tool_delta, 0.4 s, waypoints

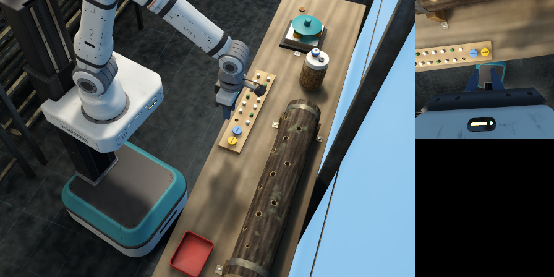R 69 992 771, -1 100 0, -42 -1 -91, 26. Base. Camera 1161, 0 83 56, 100 0 0

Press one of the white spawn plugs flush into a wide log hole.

R540412596501500494500 B500500500
